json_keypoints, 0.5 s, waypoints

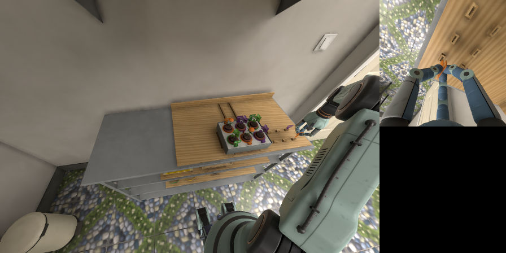R 352 -487 82, 1 0 -100, 100 0 1, 0, tips 0 -9 146, 6 4 146, -6 4 146. Base. Camera 48 198 668, 60 -10 -79, -16 -99 0
{"arm": {"points": [351.0, -486.3, 202.1, 341.9, -486.7, 82.0, 361.9, -486.7, 82.1], "thumb": [0.0, -8.7, 146.4], "index": [5.6, 4.1, 146.2], "middle": [-6.2, 4.3, 146.0]}, "base": [0.0, 0.0, 0.000]}

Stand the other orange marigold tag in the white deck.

{"arm": {"points": [351.2, -479.3, 227.1, 341.9, -479.6, 107.1, 362.0, -479.6, 107.2], "thumb": [0.0, 2.6, 140.6], "index": [-5.4, -5.9, 138.2], "middle": [4.8, -4.7, 138.0]}, "base": [0.0, -0.1, 0.000]}
